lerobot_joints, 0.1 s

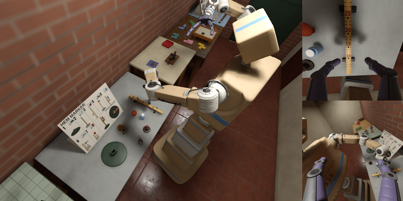R joints 120 42 -96 97 -16 63 -146, 325 -54 663, -35 85 -39, 89 17 -42, 126, tips 0 -74 146, 0 74 147. L joints 64 17 -84 64 -73 -17 -119, 411 169 115, -1 -9 -100, 33 -94 8, 62, tips 0 39 146, 0 -39 147. Torso joints 643. Base. Camera -55 797 1121, 37 -48 -79, -70 -71 11
{"right_j1.pos": 120.2, "right_j2.pos": 41.8, "right_j3.pos": -96.4, "right_j4.pos": 96.8, "right_j5.pos": -16.2, "right_j6.pos": 63.2, "right_j7.pos": -145.6, "right_grip.pos": 100, "right_thumb_x.pos": 0.0, "right_thumb_y.pos": -74.4, "right_thumb_z.pos": 146.1, "right_index_x.pos": 0.0, "right_index_y.pos": 73.6, "right_index_z.pos": 146.7, "left_j1.pos": 63.6, "left_j2.pos": 16.9, "left_j3.pos": -84.3, "left_j4.pos": 64.1, "left_j5.pos": -72.7, "left_j6.pos": -17.4, "left_j7.pos": -118.8, "left_grip.pos": 49, "left_thumb_x.pos": 0.0, "left_thumb_y.pos": 39.4, "left_thumb_z.pos": 146.2, "left_index_x.pos": 0.0, "left_index_y.pos": -39.2, "left_index_z.pos": 146.8, "t1.pos": 642.9, "forward.pos": 0.0, "left.pos": 0.0, "turn_left.pos": 0.0}

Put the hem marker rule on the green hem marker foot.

{"right_j1.pos": 120.1, "right_j2.pos": 41.8, "right_j3.pos": -96.5, "right_j4.pos": 96.9, "right_j5.pos": -16.2, "right_j6.pos": 63.1, "right_j7.pos": -145.7, "right_grip.pos": 100, "right_thumb_x.pos": 0.0, "right_thumb_y.pos": -74.4, "right_thumb_z.pos": 146.1, "right_index_x.pos": 0.0, "right_index_y.pos": 73.6, "right_index_z.pos": 146.8, "left_j1.pos": 62.7, "left_j2.pos": 13.2, "left_j3.pos": -89.5, "left_j4.pos": 57.8, "left_j5.pos": -69.3, "left_j6.pos": -18.8, "left_j7.pos": -122.6, "left_grip.pos": 49, "left_thumb_x.pos": 0.0, "left_thumb_y.pos": 39.6, "left_thumb_z.pos": 146.2, "left_index_x.pos": 0.0, "left_index_y.pos": -38.9, "left_index_z.pos": 147.0, "t1.pos": 643.9, "forward.pos": 0.2, "left.pos": 0.0, "turn_left.pos": 0.0}
